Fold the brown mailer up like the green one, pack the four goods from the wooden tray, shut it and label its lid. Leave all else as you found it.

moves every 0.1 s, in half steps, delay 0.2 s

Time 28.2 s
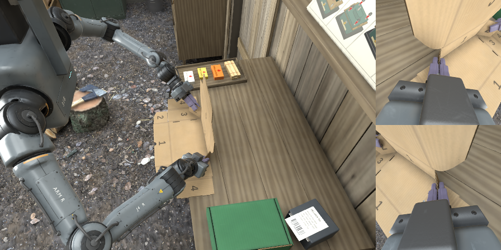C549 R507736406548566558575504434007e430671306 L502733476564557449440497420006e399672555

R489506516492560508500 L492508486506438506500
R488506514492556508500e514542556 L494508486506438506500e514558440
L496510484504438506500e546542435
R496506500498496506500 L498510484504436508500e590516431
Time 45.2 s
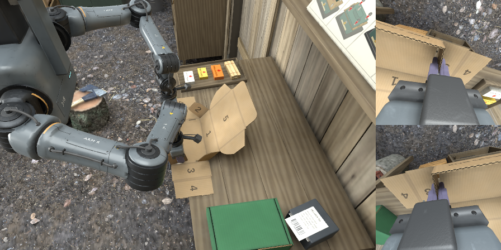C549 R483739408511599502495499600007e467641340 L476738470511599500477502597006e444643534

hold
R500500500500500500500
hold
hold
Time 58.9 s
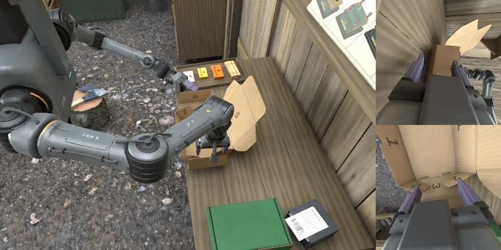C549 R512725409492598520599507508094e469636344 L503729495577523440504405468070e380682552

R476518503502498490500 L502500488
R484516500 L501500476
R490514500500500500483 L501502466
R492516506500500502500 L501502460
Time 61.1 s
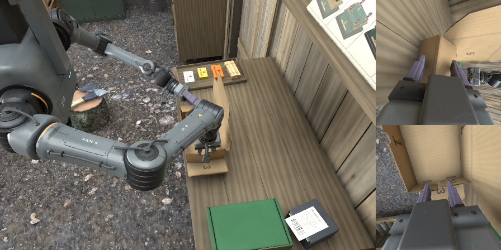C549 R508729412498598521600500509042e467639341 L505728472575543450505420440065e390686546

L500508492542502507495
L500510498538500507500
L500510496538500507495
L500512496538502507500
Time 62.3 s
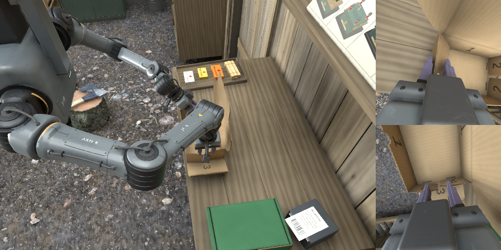C549 R508729412498598521600500509042e467639341 L505732470566575498510489401026e408688535

R496512508 L500508502508500502492
R496510510 L506520510506500502500
R496510512 L514532514502498502490
R494512510 L518538513
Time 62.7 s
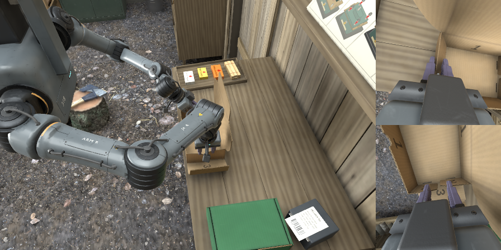C549 R508729412498598521600500509042e468639342 L505732470564576505509499400020e411688533

R494508508 L516538509504496500492
R492488504 L508534506504498500493
R492462498500504502525 L502532504502498502494
R489428476500530504500 L500532504502496502494
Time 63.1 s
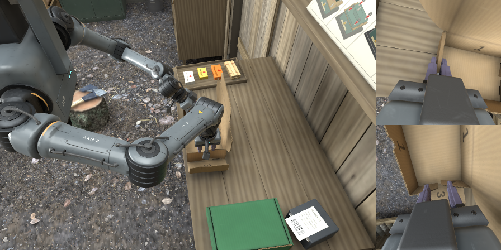C549 R509729415499598521600499509043e468639343 L509734472564576505508499400013e413687533

R480410451500560508500e484450434 L500532504502496502494
R470418435506576508500e467458407
R466434431516580505500e448480388
R464460427526578503500e424510374 L500532504
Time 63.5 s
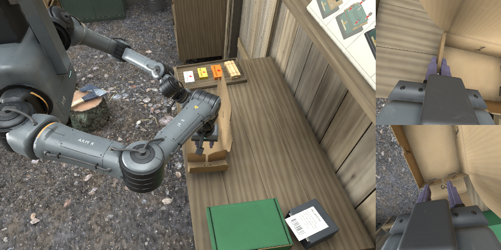C549 R506716410500598522599503486046e466633335 L509734472564577505508500400012e413687533

R466476425534578499500e398528367
R468498425542576497500
R474516431550572494500
R482530439558568494500
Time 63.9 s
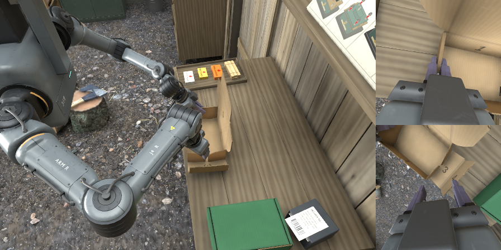C549 R499705395516593534574512434068e450633308 L509734472564577505508500400012e413687533

R492540444562564494500
R507550456564556496500
R519554465568550496500
R533556477570544496500
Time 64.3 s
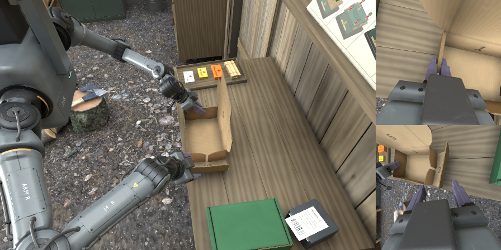C549 R495711381542573554534543416068e420638288 L509734472564577505508500400012e413688532

R542558489570538498500
R548554503564530498500
R548546511556522500500e537586547
R547536517550516500500e536580551
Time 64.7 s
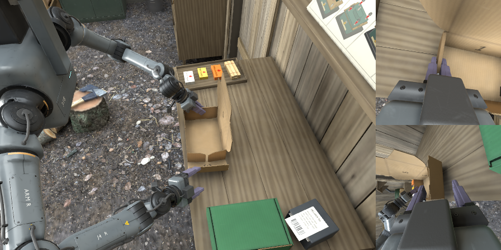C549 R502722376564541565509581441068e415647288 L509734472564577505508500400012e413688532

R543530519540510501500
R524520513524506501500
hold
R498504498
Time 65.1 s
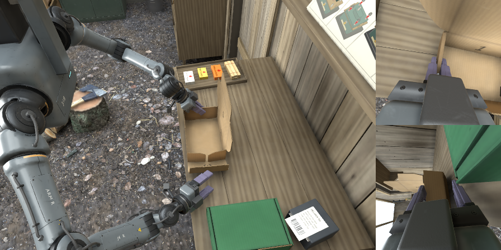C549 R512730379572516567502597475068e422664298 L509734472564577505508500400012e413687532

R500502498
R500502500
R498502510492508496500
R497504520486518494503
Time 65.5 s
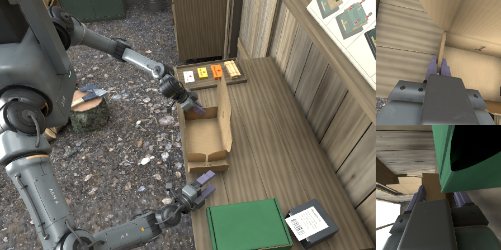C549 R513731380573513567502598478068e422666299 L509734472564577505508500400012e413687532

R493506526482524495500
R493506524482524495500
R493506530488514496500
R495502540
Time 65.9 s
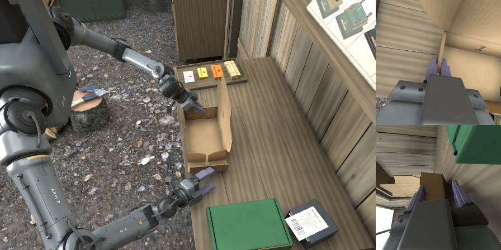C549 R513731384580516557502595469068e423669301 L509734472564577505508500400012e413687532

R496500552
R496500562500500500500e521524531
R496502564
R496498558500496502496
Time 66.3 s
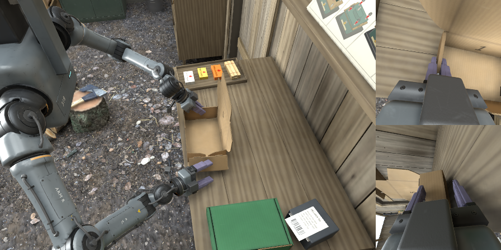C549 R512732393584518551502593464071e424674305 L509734472564577505508500400012e413687533

R500486550496476510500
R501476542489454518494
R501478532470462515500
R499488526452484505496e540452497 L500530502500498500500
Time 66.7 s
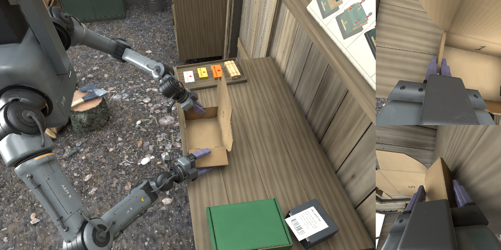C549 R511731406580521557501593463068e428675309 L509734472564577505508500400012e413687532

R495498528444496500500e542470515
R497502526442500498495e543482527
R496506516448500498496e539488529
R498508508458498499495
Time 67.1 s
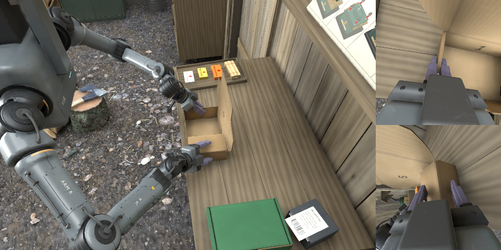C549 R512728413568545558503577437062e437665308 L509734472564577505508500400012e413687533

R498510506462498501500
R498512504462498503491
R500512502460498503500
R500512502460500501490
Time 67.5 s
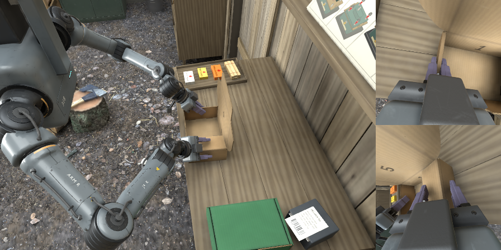C549 R511729415568561540505551414057e444663314 L509734472564577505508500400012e413687533

R500508502468500501500e527504541 L498530502
R498508502476498503490e521504535
R498508500480498505500e515508532
R498508504482498505490
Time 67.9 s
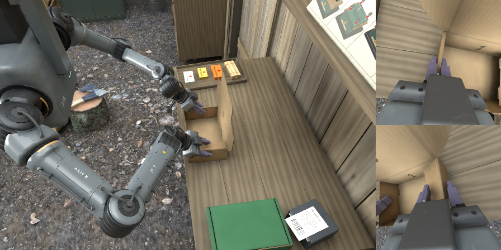C549 R512731415567571521505525403044e451663323 L509734472564576506508500400012e413687533

R498508502482500505490
R496508504484500505490
R496508502488500504490
R496508502490500502490
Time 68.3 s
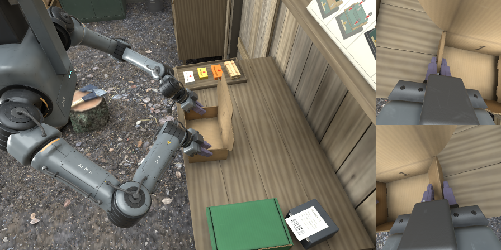C549 R512732413565575508505506400022e454666331 L509734472564576506509500400012e413687533

R504518498494500502490
R514528494498502502490
R518538493498502502490
R514542496498504500491
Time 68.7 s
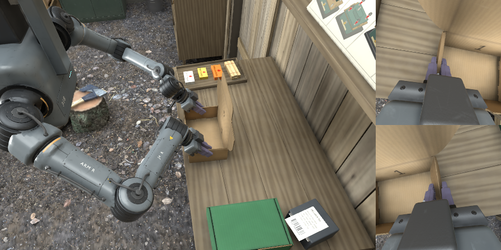C549 R513733413565576504506501400019e454666332 L509734472564576506509500400012e413687533

R508536498498504500493
R504532498498504500493
R504530498498504500494
R504530498498504500494
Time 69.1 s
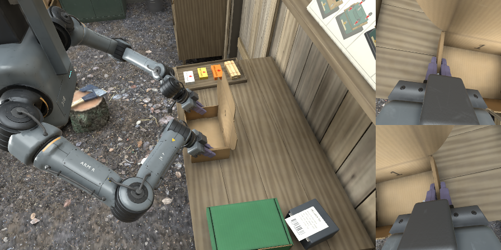C549 R515734412564576505507501400013e455666332 L510734472564576507509501400012e413687533

R504530498500504500494
hold
hold
R504532498500504500508 L494530498500500502508
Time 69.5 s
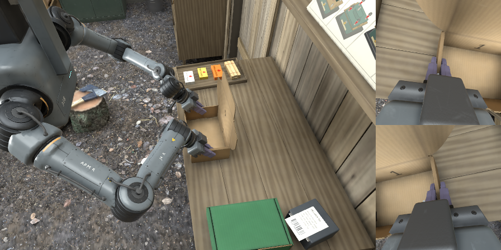C549 R515734412564576505507501400013e455666332 L510734472564576507509501400012e413687533

L494532498
hold
R504534498498504500500 L494534500
R504532500494498500508e510496516 L498540504504500502500
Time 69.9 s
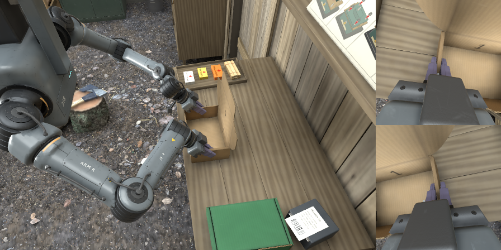C549 R515734412564576505507501400013e455666332 L510734472564576507509501400012e413687533

R506536500488492500500 L502548510510498504500
R506534496488494500508 L504554512512498504500
R504532492490500498500 L502558516512498502508
R496496500502500502508 L496496498498502500508
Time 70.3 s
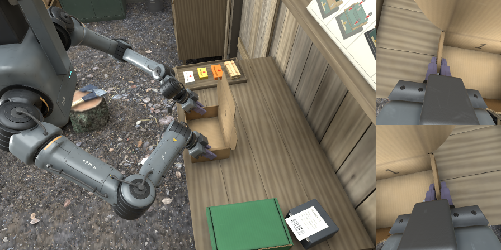C549 R516738413564576504510496401016e456665334 L510735472564577509509504401013e414687532

L494476496494502502508
L500486496496500500500
hold
R502500502
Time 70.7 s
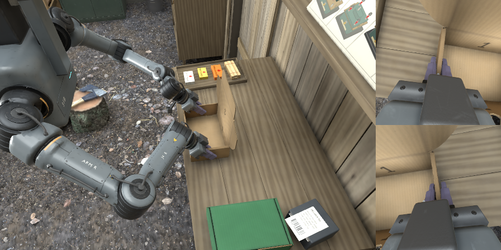C549 R516738413564577504511496401016e456665334 L509735473563577510509505401014e414688531

L500502500500500500508
R500506496494502498500 L502516502504500500500
R502508494488504498500 L506530508508500500500
R502512494484504498500 L506528512514502502500
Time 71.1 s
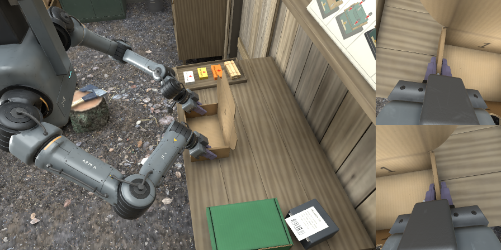C549 R516738413564577504511496401016e456665334 L510735473563577510510505401014e414688531

R500512492482502497500 L502518514516502501500
R500514490486500496500 L498522510514498502508
R500520490492502498508 L496528512
R500528488494502498500e504498508 L496534512506498502508
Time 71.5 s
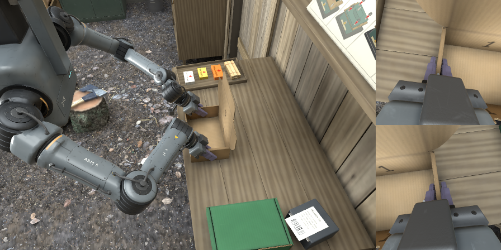C549 R517739412565576497509488401017e457667338 L511738473564576514508511401016e417686532

R500532488 L494538512
R500536486 L494538514
R500538486494502498508 L494538514508498502508
L494536512
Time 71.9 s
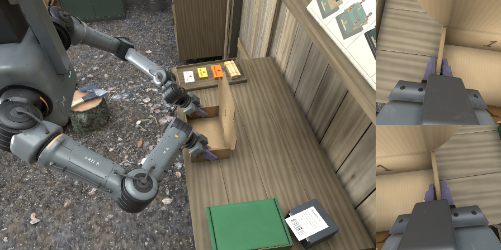C549 R517740412565576496509486401018e457666339 L511739473564576515509512401018e417685532

R500532486494500498508 L494532512506500500508
hold
hold
R500530488496500496500
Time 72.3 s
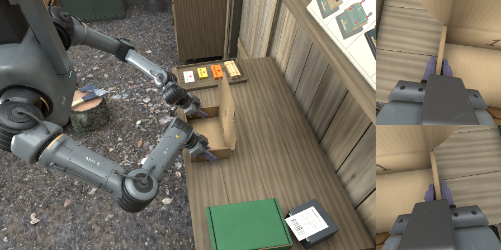C549 R517741412564576495509486401019e457667339 L511741474562577516509513401019e417686531

hold
hold
R500532486 L496532512
R500534486 L496534512
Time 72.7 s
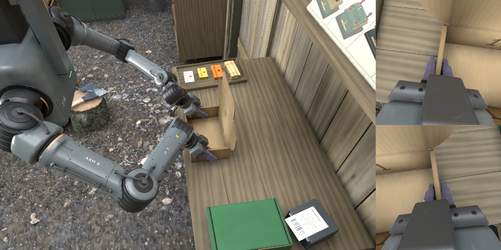C549 R517741412564577495509486401019e457667339 L511741474562577516508513401018e417686530

R500536486 L496534514
L496536514
hold
hold
